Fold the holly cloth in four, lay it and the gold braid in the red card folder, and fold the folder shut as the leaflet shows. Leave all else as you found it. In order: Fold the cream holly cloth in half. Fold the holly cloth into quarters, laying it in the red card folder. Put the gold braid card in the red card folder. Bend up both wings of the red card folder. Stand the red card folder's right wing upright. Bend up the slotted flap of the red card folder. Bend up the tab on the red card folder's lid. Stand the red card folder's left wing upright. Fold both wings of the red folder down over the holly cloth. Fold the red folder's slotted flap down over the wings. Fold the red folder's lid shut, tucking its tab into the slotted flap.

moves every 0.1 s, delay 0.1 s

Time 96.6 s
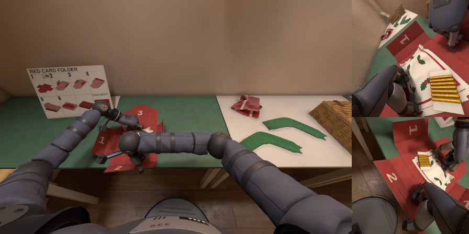C548 R460640297523587457458549577023t516520607i517571605m507543570r490540562l479539556e541594302 L441644349501600500401501484021t517479606i517428608m506457574r490460566l479461559e389599275

R500495510489501494500t500501499i499504501r500501498l500501499
R500492511500501500500t500498500i499506502
R499488511511500506500t501503499i500501501m500500501r500501501l500501501 Li499496502
R498485514516498508500t500498500i500503501m500500506r500498504l501498503
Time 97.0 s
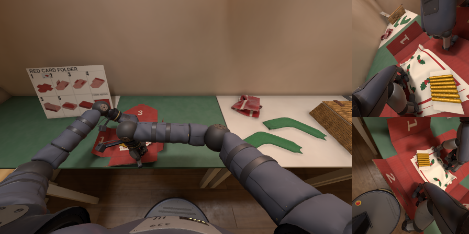C548 R461637300526583451461556573025t517519607i516574607m507543567r490541560l479540554e538587305 L441644349501600500401501484021t517478606i517428608m506457574r490460566l479461559e390599275

R497483517516497509500t497497500i499503501
R496484521516495510500m500500505r500499503l500499503
R496485523516495510500t497498499 Lt500500501
R496488525516495510500t499499499r500501501
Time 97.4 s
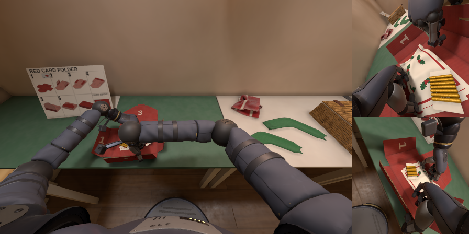C548 R459630308516595474450531581030t516515608i516577608m507543574r490539564l479538558e544583308 L441644349501600500401501484021t517478606i517428608m506457574r490460566l479461559e390599275

R496491527516494510500t499500499r500501501l500501501
R496495528515493510500
R496499528514493510500t499501499r500501501
R497504524511493508500
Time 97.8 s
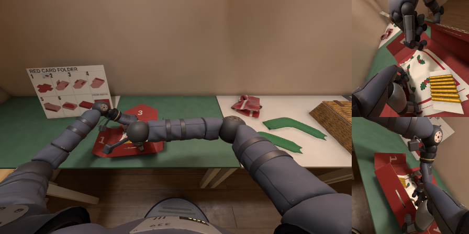C548 R456626320502600497440504580030t515515607i516577608m507543574r490540565l479539559e550582310 L441644349501600500401501484021t517478606i517428608m506457574r490460566l479461559e390599275

R497506518507493506500t500501499
R498505510504496504500
hold
Rt501500499
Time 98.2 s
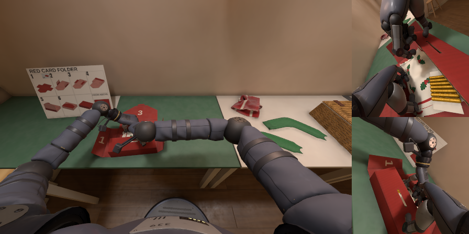C548 R455627327494600507435491575028t515517607i516577608m507543574r491540566l479539559e555583310 L440644349501600500401501484021t517478606i517428608m506457574r490460566l479461559e389599275

hold
R500501500 Lt501501500
R500497494498499499500 Li499497502
R500491486497497498500
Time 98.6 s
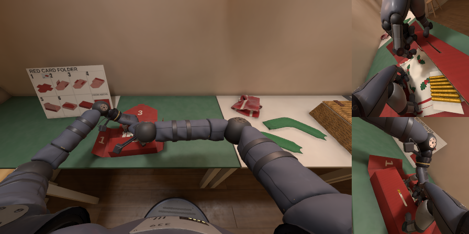C548 R455627326494600507435491575028t516517606i516577608m507543574r491540566l479539559e555583310 L441644349501600500401501484021t517478606i517428608m506457574r490460566l479461559e389599275

R500484480496494496500t500499500
R500480479495490495500t501504500i501495500 Lt500501501
R498480487497486497500t500503500i500497499
R498483499499482499500t500505499i501496498m500500498r500500498l500500499 L500504500
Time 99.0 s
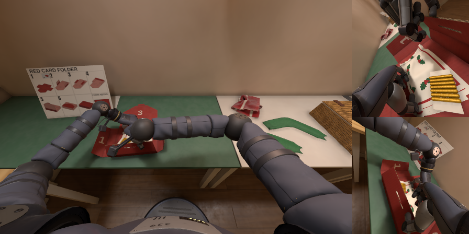C548 R455620318499600500426499568025t517519607i516574608m507543574r491540566l479539559e554580311 L441644349501600500401501484021t517478606i517428607m506457574r490460566l479461559e390599275

R504492511499481500500t500505499i501496498m500500497r500500497l500500498 L499495506
R510500519499481500500t500505499i500496499l500500497 L498484513t500503501i499495502
R512508519500481500500t500504499i500496499m500500497r499500498 L498475523500499501500
R510511515500481500500t500498501i499502502m500500503r499500503l500500502 L499472529500496500500t500501500i501501499
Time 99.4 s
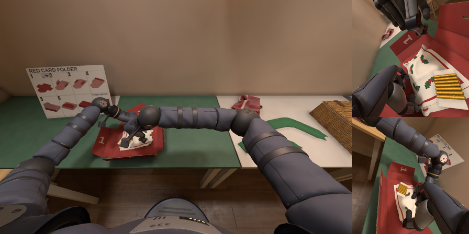C548 R457618322500600500411500545017t516524605i517570606m507543571r491540563l478539557e559575312 L440640352500600500401500484025t517480607i516424610m506457574r490460566l479461559e391597277

R507515508500482500500r500500502l500500502 L499477531500490500500i501502498
R503517502500485500500r500500502 L499484531500485500500t500499499
R501517500500488500500i500501500r500500501l501500501 L499489528500482500500i500501499
R500516500500491500500 L500491525501481500500
